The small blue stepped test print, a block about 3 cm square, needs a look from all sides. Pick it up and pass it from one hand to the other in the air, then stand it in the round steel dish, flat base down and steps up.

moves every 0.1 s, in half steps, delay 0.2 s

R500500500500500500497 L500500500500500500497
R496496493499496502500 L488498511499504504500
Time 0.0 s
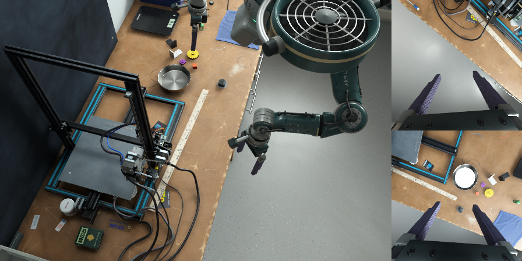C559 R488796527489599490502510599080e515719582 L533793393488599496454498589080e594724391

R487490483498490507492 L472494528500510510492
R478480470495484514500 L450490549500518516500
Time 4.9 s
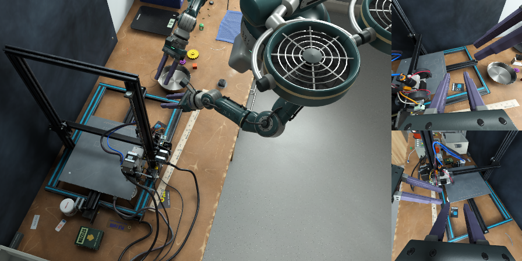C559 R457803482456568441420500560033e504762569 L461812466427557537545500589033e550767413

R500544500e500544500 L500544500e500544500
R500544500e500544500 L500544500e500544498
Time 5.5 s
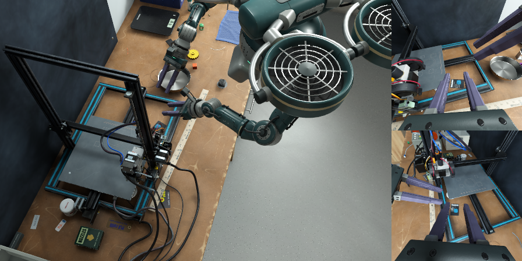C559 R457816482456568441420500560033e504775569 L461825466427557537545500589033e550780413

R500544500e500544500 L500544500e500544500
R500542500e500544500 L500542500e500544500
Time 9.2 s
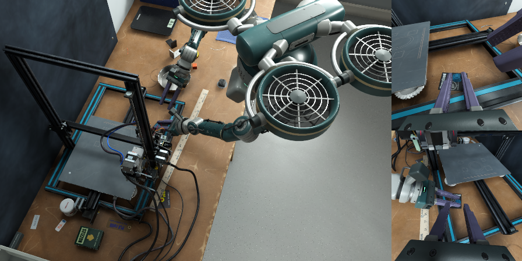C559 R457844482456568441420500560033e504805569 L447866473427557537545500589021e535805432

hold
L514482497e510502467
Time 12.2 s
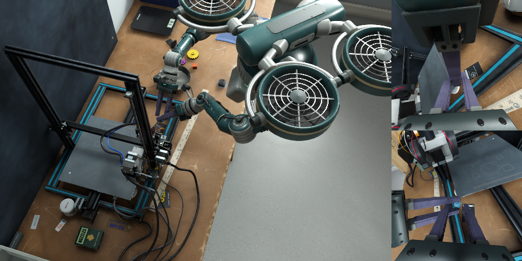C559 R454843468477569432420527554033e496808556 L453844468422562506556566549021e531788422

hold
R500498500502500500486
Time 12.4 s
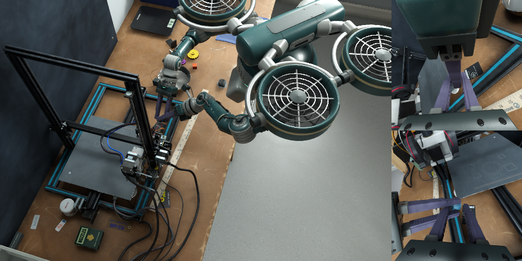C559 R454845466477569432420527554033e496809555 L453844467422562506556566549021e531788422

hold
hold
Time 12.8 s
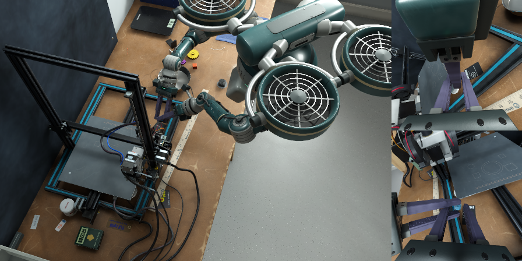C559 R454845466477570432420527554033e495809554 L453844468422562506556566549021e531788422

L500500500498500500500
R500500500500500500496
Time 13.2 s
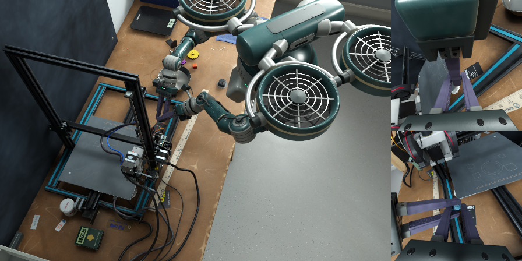C559 R453845466477570432420526554021e495809554 L453844467422562506556567549021e531788422

L500500500500500500519
hold
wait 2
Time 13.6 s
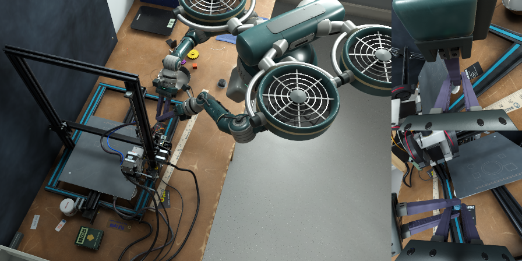C559 R453845466477570432420526555021e495809554 L453844467422562506556567549021e531788422

hold
hold
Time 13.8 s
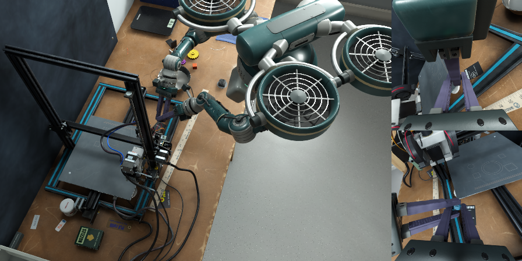C559 R454845466477570432420526555021e495809554 L453844467422562506556567549026e531788422

hold
hold
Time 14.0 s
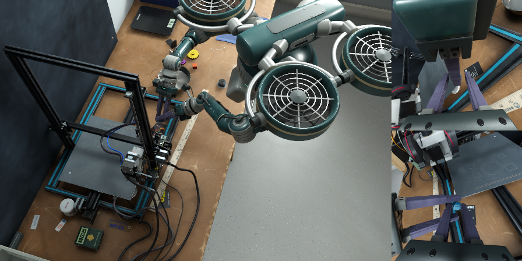C559 R454845466477570432420526555021e495809554 L453844467422562506556567549040e531788422

R490502511502502500500 L508492500
R475502531507504496500 L524480498
R461504559515506492500 L536470497
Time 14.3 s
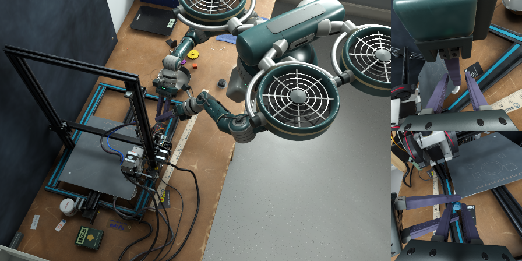C559 R453845466477570432420526555021e495809554 L453844468422562506556567549040e531788422

R459504584524508488500 L538470497
R476504603529512485500 L528478497
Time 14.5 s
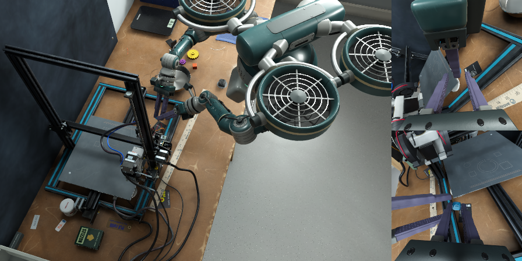C559 R450845470477572435422526557021e495808555 L456842467422562506556567549040e531787420

R506502608533512484500 L514490499
R531502608535512483500
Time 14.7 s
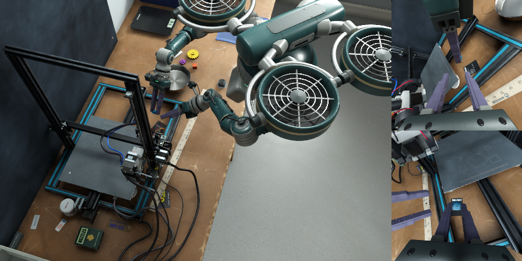C559 R446846479478579442425524561021e493805557 L460839467422562506556567549040e532785418

R541502607535512483500
R542500609536512481500
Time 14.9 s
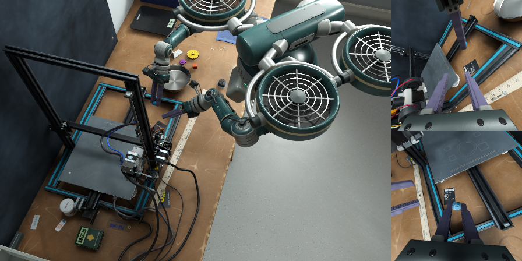C559 R448846490481586452429521567021e493801561 L461838467422562506556567549040e532784416

R544500609536512481500
R543498609534514481500
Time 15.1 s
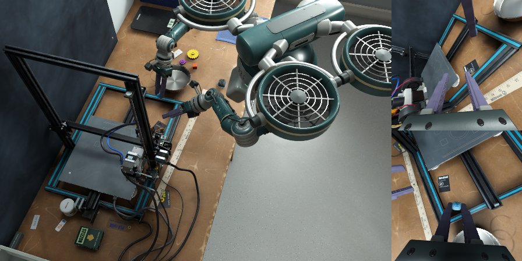C559 R452846501484592464433517572021e494796566 L461838467422562506556567549040e532784416

R544498609534514481500
R540508603533512482500
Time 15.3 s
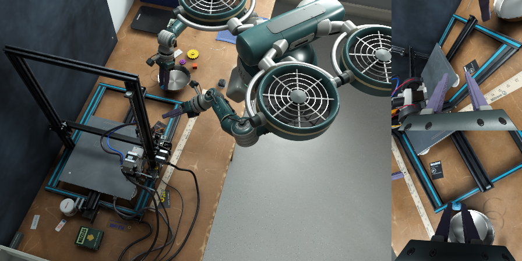C559 R456846511488596476437512577021e495792570 L461838467422562506556567549040e532784416

R537528592529510485500
R527544566522506488500
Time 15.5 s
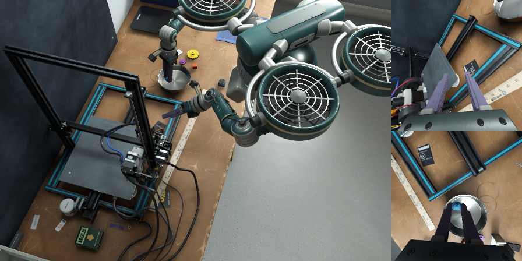C559 R460845522494599487441507581021e497788573 L461838467422562506556567549040e532784416

R515550533
R504538507
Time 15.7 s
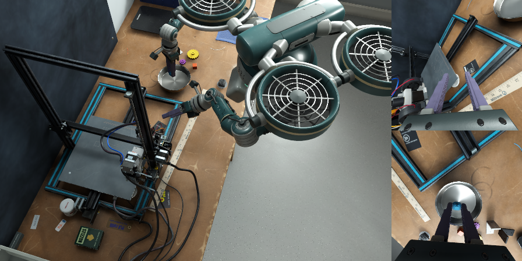C559 R463849531498600497444502583021e499785576 L461838467422562506556567549040e532784416

R502520500
hold
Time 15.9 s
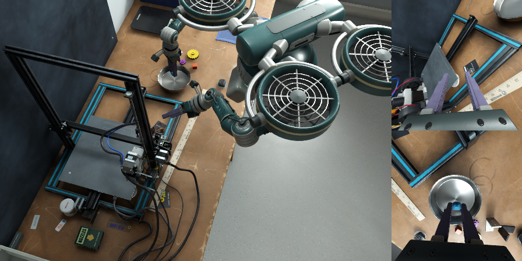C559 R464854533500600500445500583021e499785576 L461838467422562506556567549040e532784416

hold
hold
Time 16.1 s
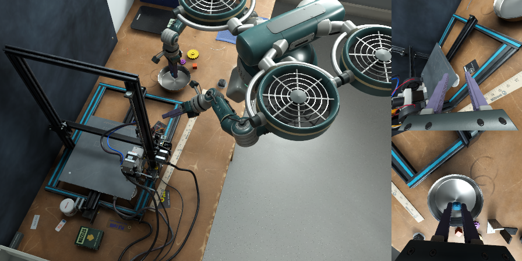C559 R465855533500600500445500583021e499786576 L461838467422562506556567549040e532784416

R500518498
R500534498
R500540500
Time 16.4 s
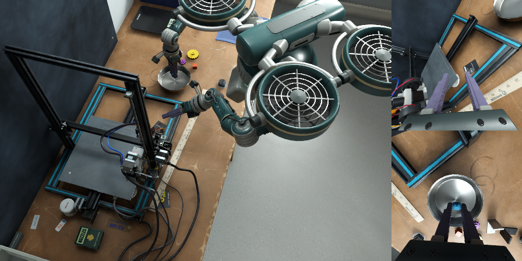C559 R465855533500600500445500583021e499786576 L461838467422562506556567549040e532784416

R500534500
R500526500
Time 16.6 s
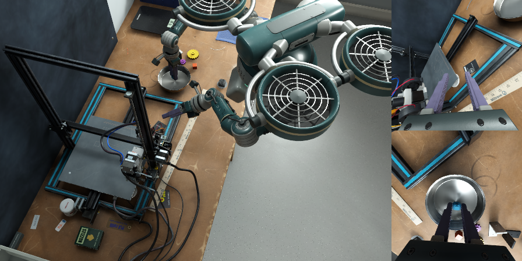C559 R465859533500600500445500583021e499788575 L461838467422562506556567549040e532784416

R500520500
hold
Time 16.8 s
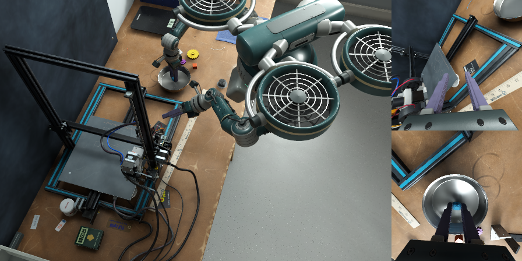C559 R464863533500600500444500583021e499789575 L461838467422562506556567549040e532784416

hold
hold
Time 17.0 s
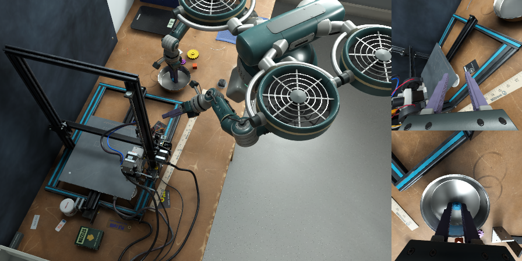C559 R465864533500600500445500583021e499790574 L461838467422562506556567549040e532784416

R500502500500502500490
R500500500500502500519
hold
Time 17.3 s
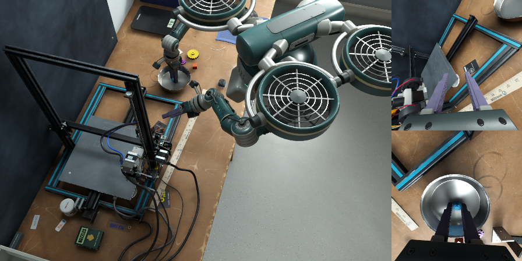C559 R465864533500600500445500583021e499790574 L461838467422562506556567549040e532784416

hold
hold
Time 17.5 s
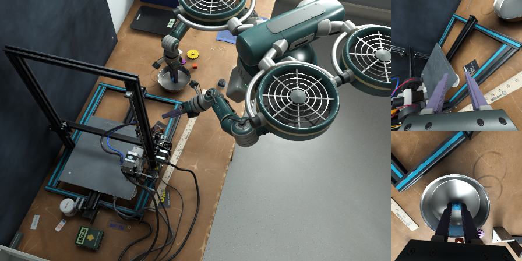C559 R464864533500600500445500584021e499790574 L461838467422562506556567549040e532784416

hold
hold
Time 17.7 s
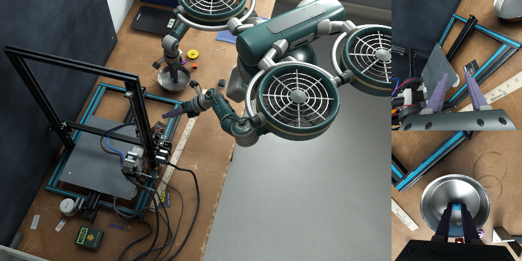C559 R464864533500600500445500584025e499790574 L461838467422562506556567549040e532784416

hold
hold
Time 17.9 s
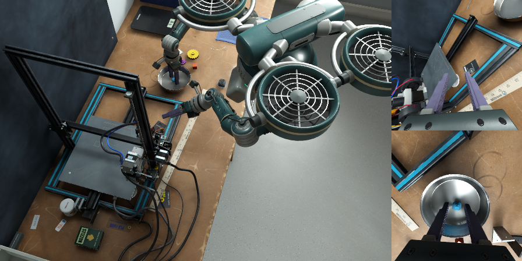C559 R465864533500600500445500584040e499790574 L461838467422562506556567549040e532784416

R500496500
R500476500
R500452500
R508426500502500508500
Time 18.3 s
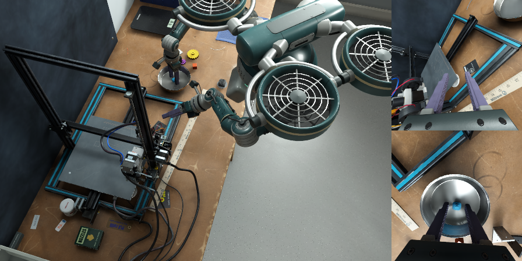C559 R465864533500600500445500584040e499790574 L461838467422562506556567549040e532784416

R516412500502500516500
R527418501500500525500
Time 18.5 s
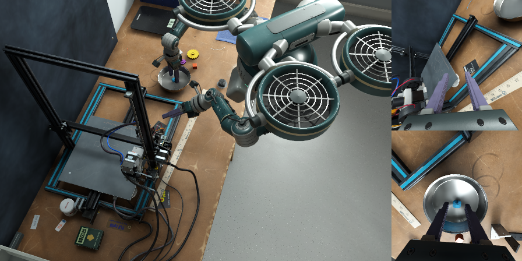C559 R465860533500600500445500584040e499788575 L461838467422562506556567549040e532784416

R535430500499500529500
R534450498500500527500
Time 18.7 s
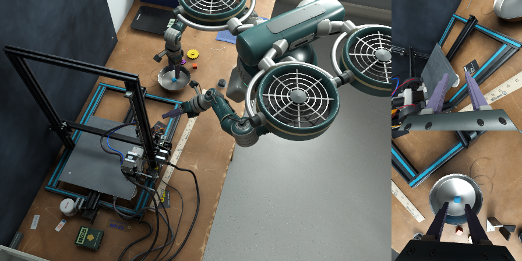C559 R466851533494600501445496584040e501782578 L461838467422562506556567549040e532784416

R526466498500500518500
R514484499
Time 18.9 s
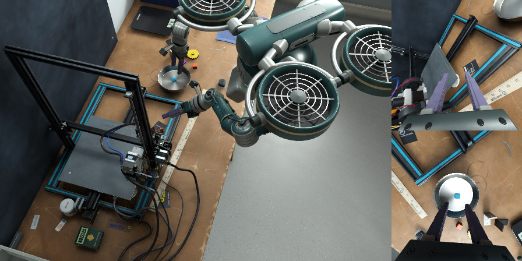C559 R469843533484599500446491584040e504772581 L461838467422562506556567549040e532784416

R504494499
R500500500500500500500
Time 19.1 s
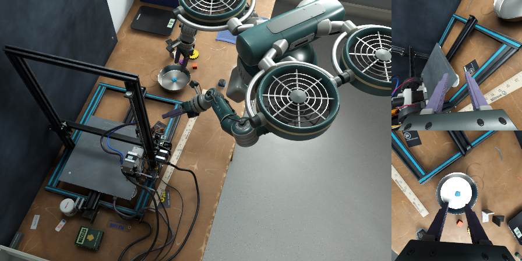C559 R472840533476597501447486584040e506766582 L461838467422562506556567549040e532784416

hold
hold
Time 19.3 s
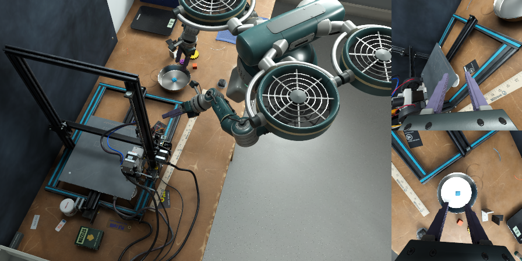C559 R473839533476597501447486584040e506765582 L461838467422562506556567549040e532784416

hold
hold
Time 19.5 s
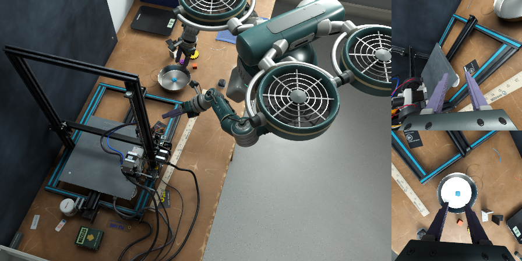C559 R473839533475597501447486584040e506765582 L461838467422562506556567549040e532784416

hold
hold
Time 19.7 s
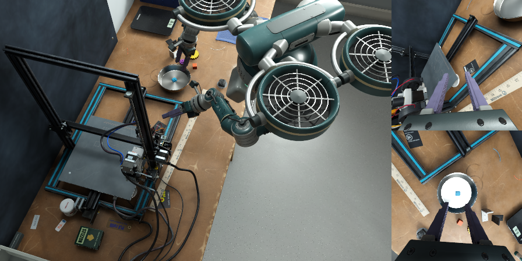C559 R473839533475597501447486584040e506765582 L461838467422562506556567549040e532784416

hold
hold
